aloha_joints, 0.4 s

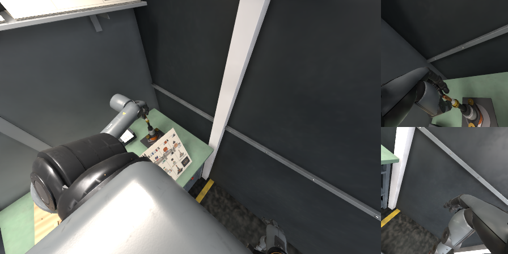R joints -48 17 -27 123 -22 -39 29, 287 -199 943, 0 1 -100, 100 0 0, 96, tips 17 -13 122, 29 106 123, 6 107 125, -18 107 121. L joints -32 36 28 113 32 -58 22, 344 615 1085, 3 2 -100, -82 -57 -4, 17, tips 17 -30 124, 25 -63 125, 6 -63 124, -13 -41 67. Torso joints 906. Base. Head 40 52. Camera 107 49 1655, 48 40 -78, 64 -77 0
[-0.563, 0.623, 0.489, 1.974, 0.553, -1.006, 0.390, 0.18, 0.017, -0.030, 0.124, 0.025, -0.063, 0.125, 0.006, -0.063, 0.124, -0.013, -0.041, 0.067, -0.834, 0.290, -0.477, 2.143, -0.378, -0.676, 0.514, 1.00, 0.017, -0.013, 0.122, 0.029, 0.106, 0.123, 0.006, 0.107, 0.125, -0.018, 0.107, 0.121, 0.906, 0.000, 0.000, 0.000, 0.698, 0.900]

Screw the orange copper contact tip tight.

[-0.303, 0.434, 0.403, 1.912, -0.071, -1.413, 1.041, 0.18, 0.017, -0.029, 0.123, 0.025, -0.064, 0.124, 0.006, -0.063, 0.125, -0.013, -0.041, 0.067, -0.834, 0.290, -0.477, 2.143, -0.377, -0.675, 0.514, 1.00, 0.017, -0.013, 0.122, 0.029, 0.106, 0.124, 0.006, 0.107, 0.125, -0.018, 0.107, 0.121, 0.906, 0.000, 0.000, 0.000, 0.697, 0.900]
